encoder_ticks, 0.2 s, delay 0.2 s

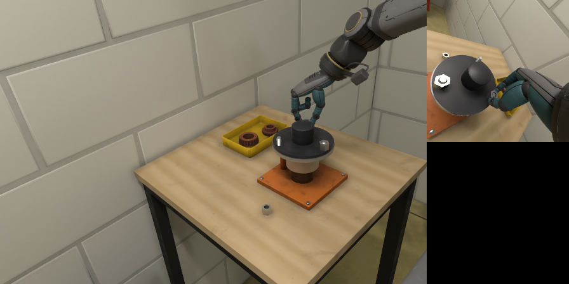R joints -33 4 -47 114 43 45 -72, 473 -7 129, -1 0 -100, 85 53 -1, 5, tips 12 27 104, 13 51 105, 6 38 53. Torso joints 447. Base. Camera 67 562 504, 69 -52 -51, -65 -75 -12
1675,2099,1513,3343,2541,2555,1227,5,12,27,104,13,51,105,6,38,53,447,0,0,2048

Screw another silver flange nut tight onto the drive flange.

1697,1991,1700,3438,1878,2346,2254,0,16,43,98,16,33,98,6,37,54,447,0,0,2048
